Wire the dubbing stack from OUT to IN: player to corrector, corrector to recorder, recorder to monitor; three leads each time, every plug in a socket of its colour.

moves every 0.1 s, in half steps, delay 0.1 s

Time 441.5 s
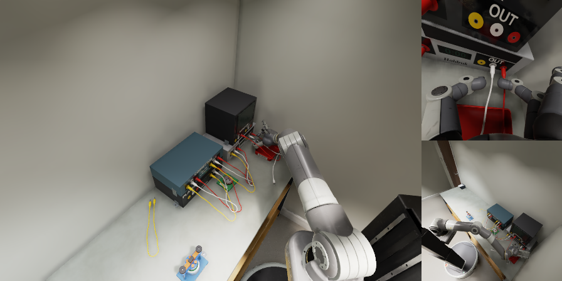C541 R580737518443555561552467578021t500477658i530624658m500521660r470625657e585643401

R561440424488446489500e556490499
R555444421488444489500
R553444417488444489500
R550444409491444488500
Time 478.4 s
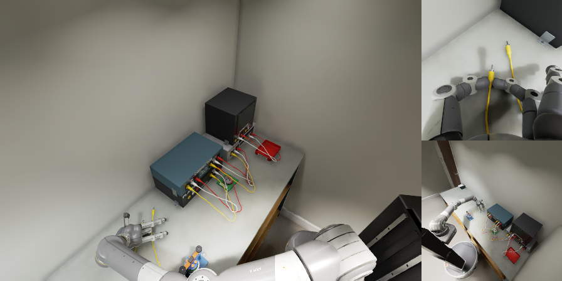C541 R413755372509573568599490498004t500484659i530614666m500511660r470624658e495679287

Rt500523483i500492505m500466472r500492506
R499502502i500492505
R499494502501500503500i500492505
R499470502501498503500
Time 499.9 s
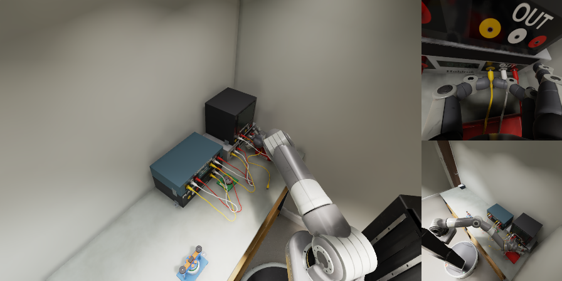C541 R568745522462562569569469565004t500485659i530595677m500511662r470595676e566645399

R485498506
hold
hold
R493500501t500513492m500479486
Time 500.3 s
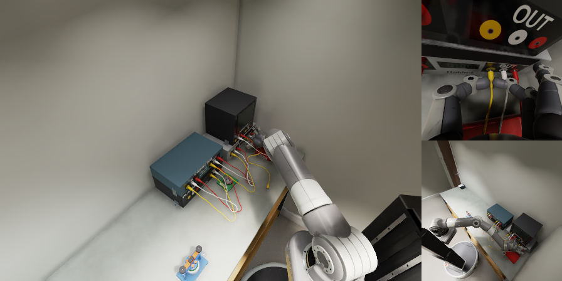C541 R568745522462562569569469565004t500485659i530595677m500512662r470595676e566645399

R499500497500500500500t500499500m500499500
R501500498t500498500m500501500
R502500497t500497500m500503500
R505502496506496506500t500495500m500504500
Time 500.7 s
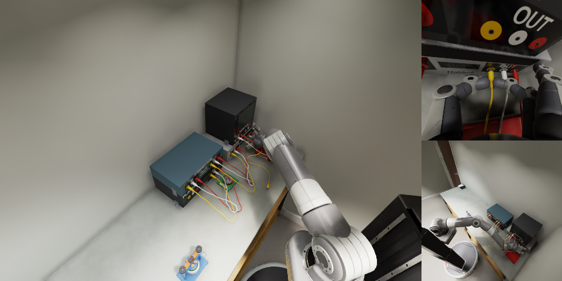C541 R567745522462562569569469565005t500484659i530595677m500513662r470595676e565644399

R509504496512490511500t500492500i500509496m500509499r500509496
R511506497513488514500t500496499i500517491m500508498r500517491
R506506497513488514500i500521487m500504498r500521487
R505506498513490514500i500516488m500500499r500518487
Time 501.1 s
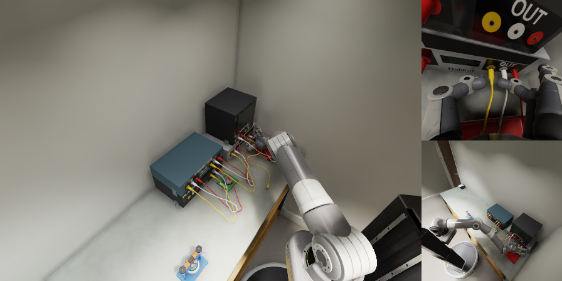C541 R569746521452552571567469568020t500478658i530610669m500521661r470610669e572649400

R505502498511490513500t500501500i500513490r500512491
R503502499507494508500i500509493m500498500r500508493
Rr500505496
R498500499i500502498
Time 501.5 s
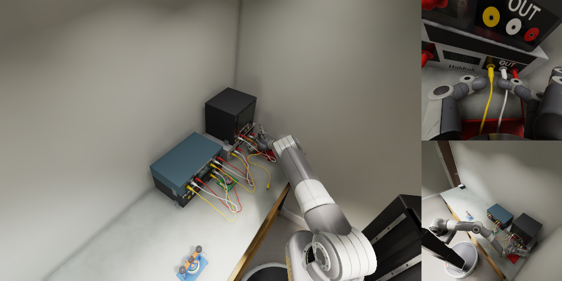C541 R569746521446545571566469569017t500479658i530623658m500519660r470621660e576653401

Rr500504496
Rr500502498
hold
Rr500503497
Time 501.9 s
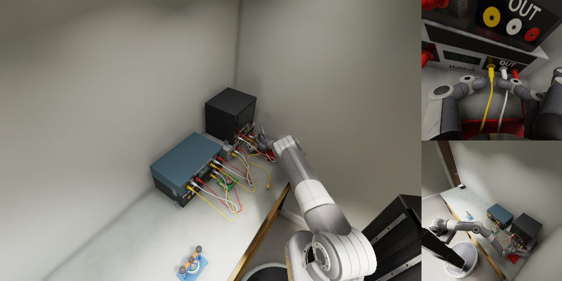C541 R570746521446545571566469569017t500479658i530624657m500519660r470622659e576653401

Rt500505500m500495500r500502498
R498498499
R499496497t500505500m500494500
Rt500504500m500494500r500503497
R500500500t500504500m500494500
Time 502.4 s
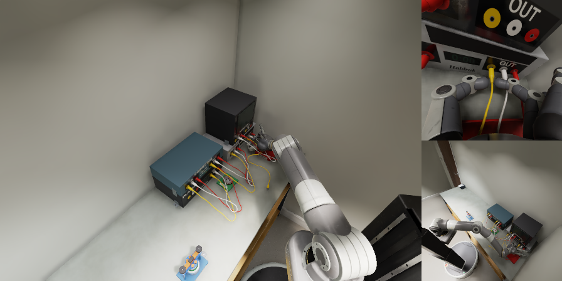C541 R569746521446545571566469569008t500483658i530624657m500514660r470621660e576652401

Rt500504499m500494499
R500500500t500504499m500499499
Rt500500499m500498499
Rt500503498i500498502m500494497r500503498
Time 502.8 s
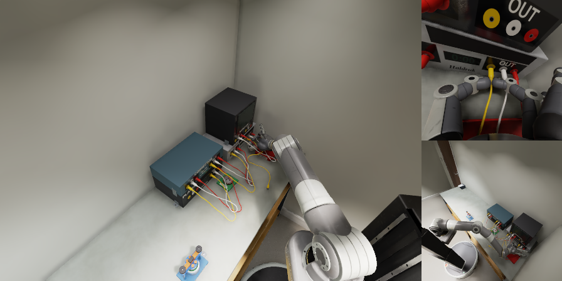C541 R570746521446545571566469569001t500486659i530624657m500510661r470621661e576652401

Ri500496503r500502499
Rt500503498i500496504r500500499
Ri500496503m500493497r500499501
R500500500t500504497i500496503m500493496r500499501
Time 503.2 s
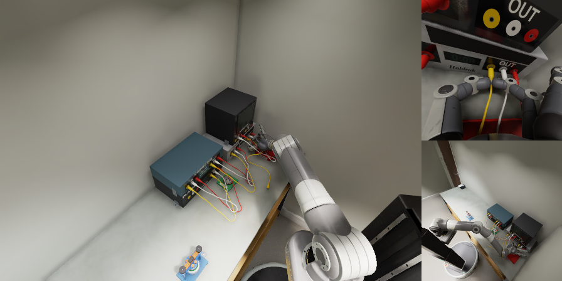C541 R570746521446545571566469569000t500486658i530621660m500510660r470620661e576652401

R497500501m500492496r500501499
R491500500t500505497i500497502m500491495
R487500499i500498502r500499501
R483500502t500506497i500498502m500490495r500497502
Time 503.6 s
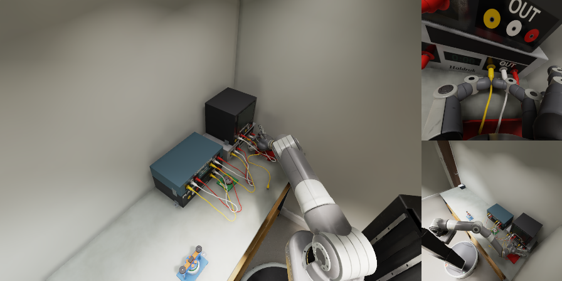C541 R569746521446545571566469569000t500486658i530616664m500510660r470620661e576652401

R482500504i500498502m500489494r500497502
R481500505
R476500507500498500500t500507496m500487493r500496503
R473500508i500501499m500486493r500496503
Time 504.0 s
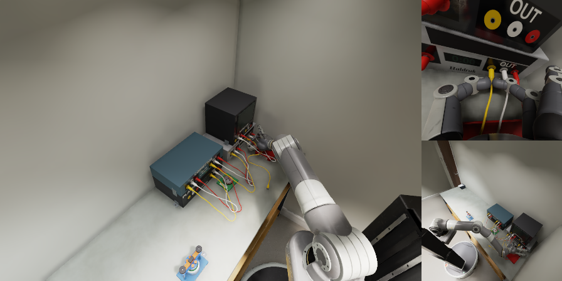C541 R569746521446545571566469569000t500487657i530615666m500511660r470616664e576652401

R471500511
R468500512t500507496i500500499m500484492r500497502
R468500512t500508496i500498501m500483492
Ri500496503m500482491r500498501
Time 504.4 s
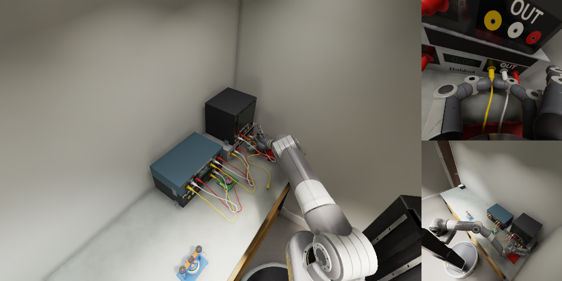C541 R568746521447545571566469569001t500487656i530614665m500511659r470612667e576652401

hold
Rt500509496i500496502m500481491r500498501
hold
R477500508t500508496i500500499m500483491r500501500
R493500505t500501499i500507495m500493496r500507496
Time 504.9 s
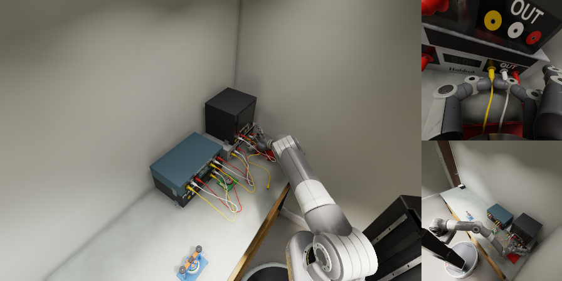C541 R568746521446545571566469569001t500487656i530609668m500511659r470610668e576652401

R499500502t500493501i500510493m500505500r500512491
R499498502t500490502i500510493m500509501r500511491
R504486493t500489502i500507495m500511502r500505495e491490500
R518466480497498498500t500494501i500506496m500509502r500505496
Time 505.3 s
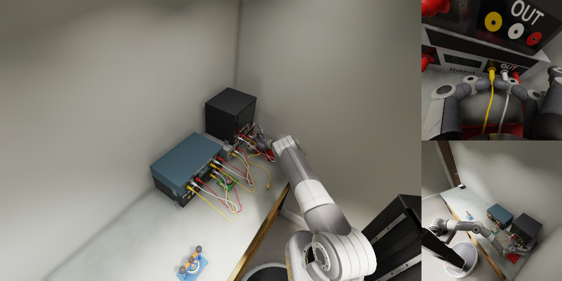C541 R568746521445545571565469570008t500483657i530618662m500515659r470619662e576653401

R533440470490492492500i500504496m500503500r500505496
R546414466484484484500r500503497
R550412455480472482500m500499500r500504497
R546426441482460483500m500499500
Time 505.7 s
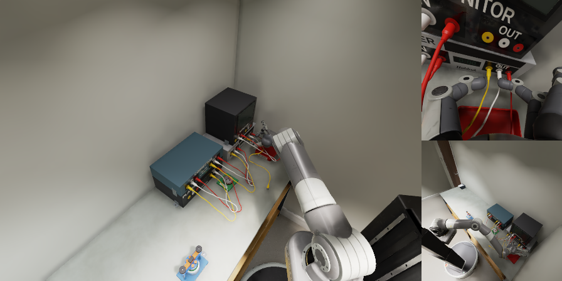C541 R576731514444554562557470577022t500477658i530624657m500522660r470622659e576636399

R543446430483452486500i500500501
R539458426486448488500
R536468422489446491500i500500501
R531472419490444492500
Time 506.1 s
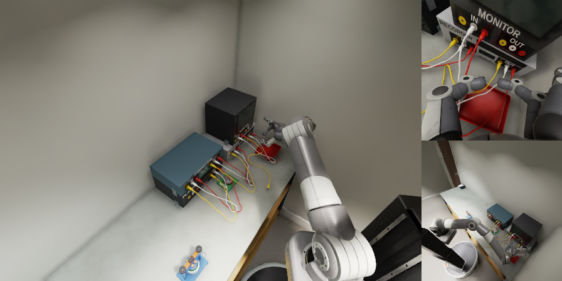C541 R584721499433566535524475594021t500477658i530625657m500521660r470624657e585631399

R528480417490442492500
R523486417490442492500i500501499e535512503
R519496417492442493500e524512502
R512504417494442494500e517512502
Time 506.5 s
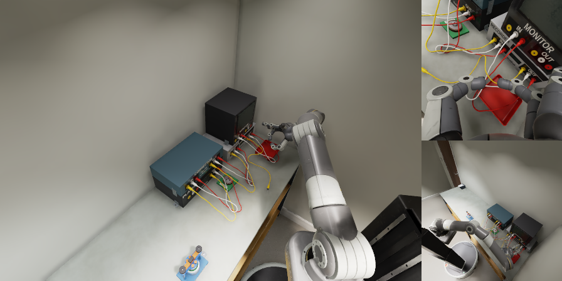C541 R589717482430571506487479597021t500477658i530623658m500521660r470624657e591631399

R506512414494442494500e508508502
R499518415494440494500
R493526414494440494500
R490534415494440494500
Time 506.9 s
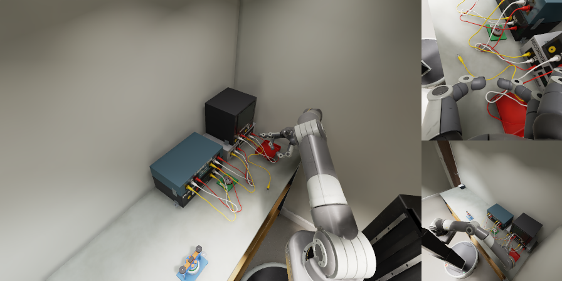C541 R590719463437574475447483583021t500477658i530623658m500521660r470624657e592631399

R485544419494442494500
R484552425494442494500
R484558438494446494500
R482560454495454497500e458536506
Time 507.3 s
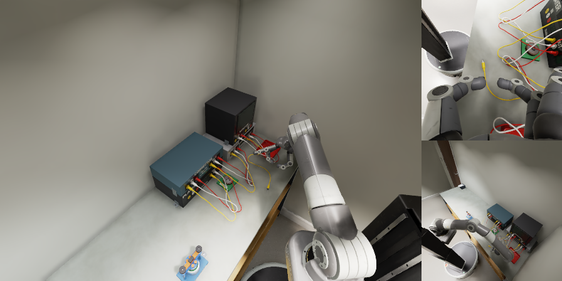C541 R588730443460575447414488549021t500477658i530623658m500521660r470624657e582632399

R485556469497464498500
R488546484498474499500
R492528493498486499500
R499512497
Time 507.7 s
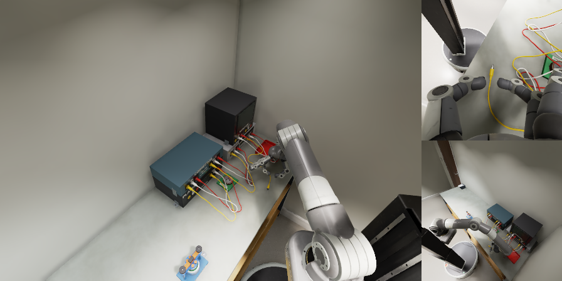C541 R585741437474574438404490528021t500477658i530623658m500521660r470624657e577639400

hold
hold
hold
R494516490500514500500
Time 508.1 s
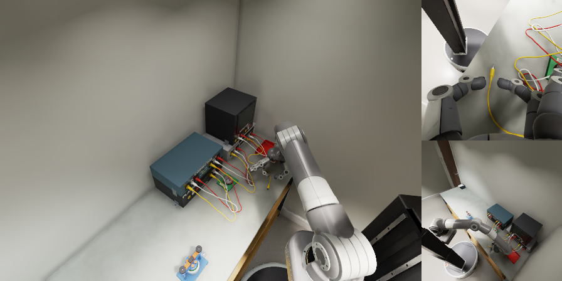C541 R585742437475574437404490527021t500477658i530623658m500521660r470624657e577639400

R491534479500526500500
R490544476499530502500
R491544479499528502500
R491540484500518500500
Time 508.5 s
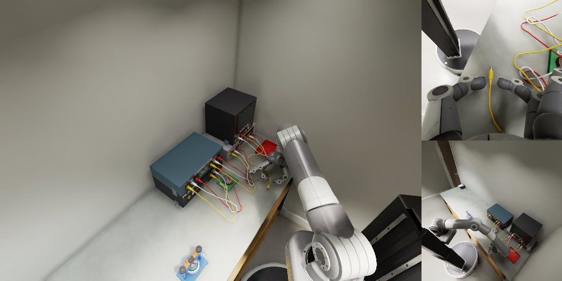C541 R583749433463573442411490544021t500477658i530623658m500521660r470624657e578640400

R492530489500508500500
R496516495
hold
R500504500499500497500r500498502
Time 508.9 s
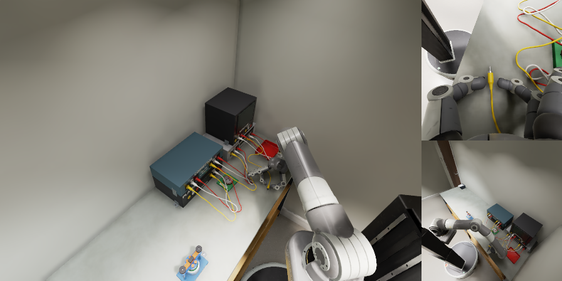C541 R582754431459573445414489549021t500477658i530623658m500521660r470626655e578641400

hold
Rt500504500m500496500
Rm500495500
Rt500504500m500495500
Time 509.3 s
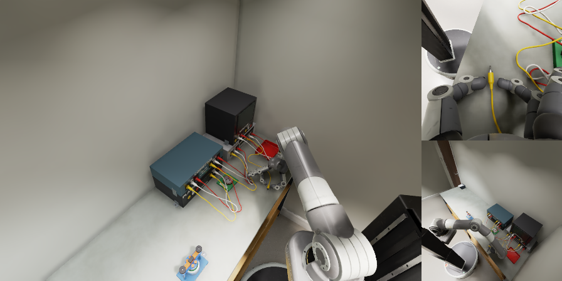C541 R582754431460573445414489549019t500478658i530623658m500520660r470627655e578641400

Rt500503500m500495500
Rt500503500m500495500
Rt500503500m500495500
Rt500503500m500495500
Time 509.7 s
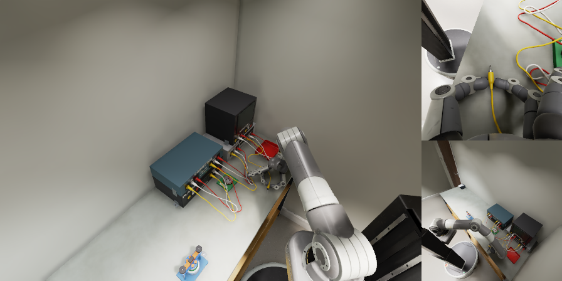C541 R582754432460573445414489549007t500482657i530623658m500513660r470626655e578641400

Rt500499500m500498500
Rt500507496i500499500m500487492r500495505
Rt500516490i500496503m500475482r500493506
Rt500522485i500493506m500467473r500493506
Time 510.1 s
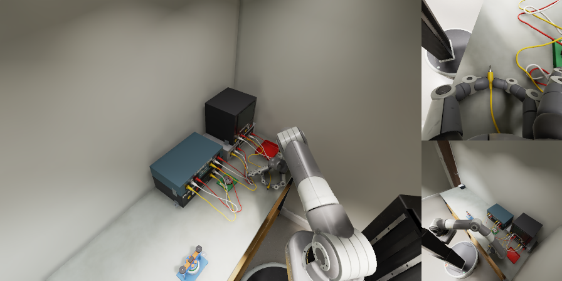C541 R582754432459573445414489549005t500483658i530621661m500511660r470626656e578641400

Rt500523485i500494505r500493506
Ri500495504m500467473r500493506
Ri500495503m500466473
Rt500524484i500496503r500493506
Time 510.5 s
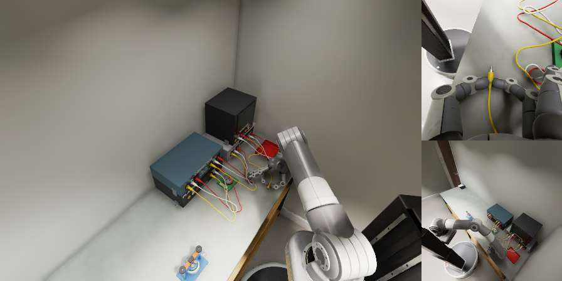C541 R581754432459573445414489549004t500483658i530612667m500511660r470625657e578641400

Ri500497502
R499502497i500495503
R499496497t500524483i500498501m500465472r500493506
R499476497497502498500i500498501
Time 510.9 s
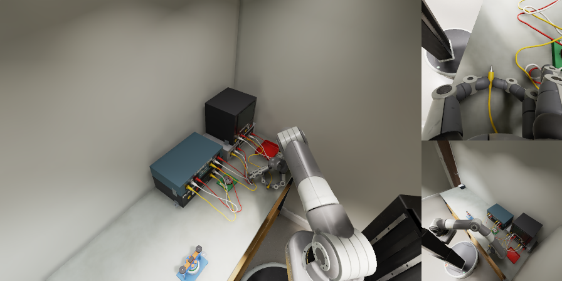C541 R581754432459573445414489549004t500484659i530606671m500511661r470624657e578640400

R500448496498506499500i500497502m500464471r500493506e489460491
R498414495500516500500t500523484i500496502m500466473r500492506e486428483
R495396493502528501500t500520486i500496502m500470477r500492506e493406476
R494398499503540504500t500522485m500468475r500492506e500406470
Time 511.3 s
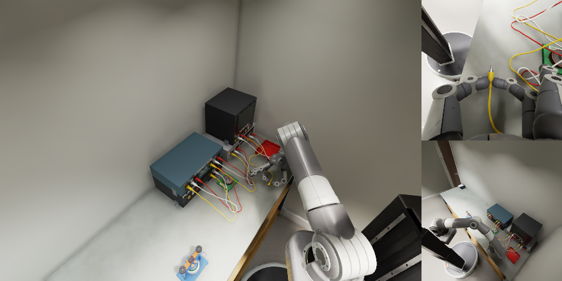C541 R581743431456573448417489555004t500484659i530604673m500511661r470617664e576631398

R491408509502550505500t500524483i500497501m500465472r500492505e506418469
R490420517501554507500t500524482i500497501m500464470r500492505e503432470
R489428524503554506500t500523483i500496502m500465472r500492504
R487434527505554507500i500496502r500493504
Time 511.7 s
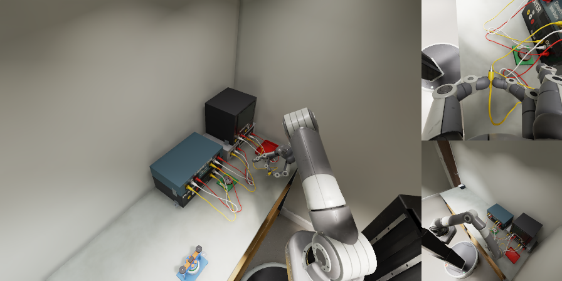C541 R579723433438572469442485580003t500484660i530599674m500511662r470606671e576612391

R484438530506554506500t500521485i500496502m500468475r500493504
R483448534507554504500t500523483m500465472r500494503
R478456540507554504500t500524482m500464470r500497501e455464466
R474468547508554502500r500498500
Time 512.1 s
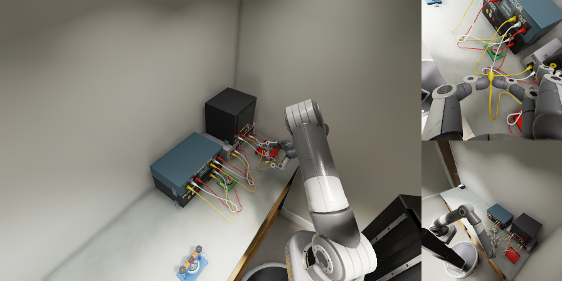C541 R575709441429571500480480596003t500484660i530595676m500511662r470598675e571600383

R470482554510554499500r500498501
R462500564509554496500
R455516573507556495500
R448532581508554493500
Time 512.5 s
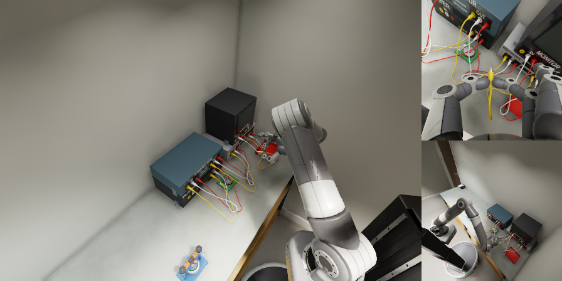C541 R569705454436570533520474594003t500484660i530595677m500511662r470596676e557596377

R445544586507552492500e389558477
R443550587505548491500
R438550582505542491500
R442544571507534492500
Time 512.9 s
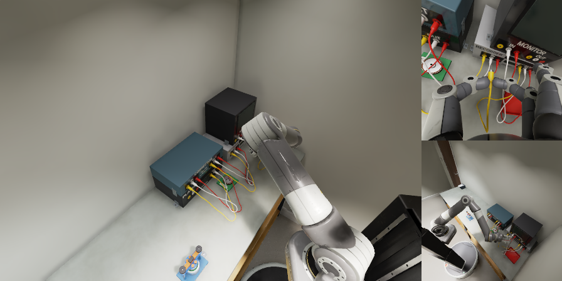C541 R558713473457571556553470579003t500484660i530595677m500511662r470595677e536608373

R448536556506524494500
R460526540502512496500
R469518526501504498500
R486510513501502498500
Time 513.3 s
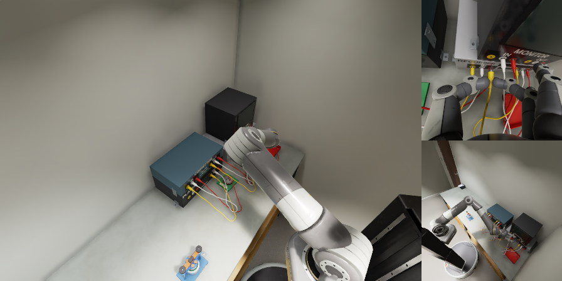C541 R548721486470571564566467568003t500484660i530595677m500511662r470595677e525618370

R494504503t500522484i500498500m500467474r500498500
Rt500519487i500495502m500471479r500495502
Rt500515490i500494502m500476484r500494502
Rt500513492i500496501m500480487r500496501
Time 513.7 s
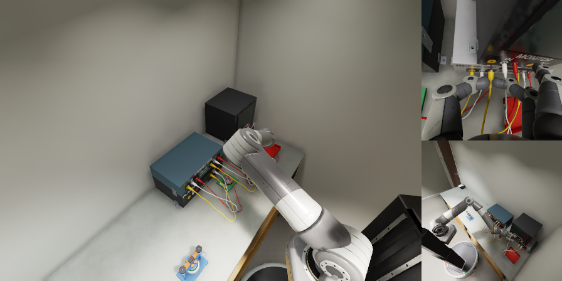C541 R546722488471571564566466567003t500484660i530592678m500511662r470592678e524620370

Ri500501500r500501500
R500502500505500503500
R501506503511498509500i500504498r500504498
R500506504510498510500t500514491i500503499m500478486r500503499
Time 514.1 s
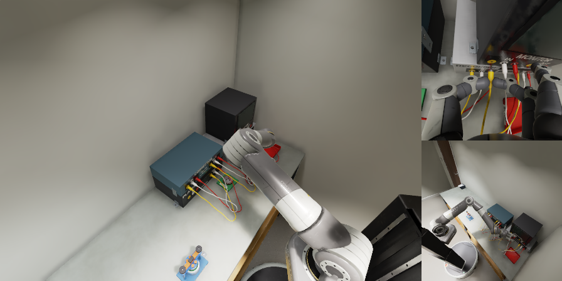C541 R546722488471570565566466566003t500484660i530591678m500511662r470591678e524621370

R497502505
R495502504t500513492m500480487
R494500503
R493500505
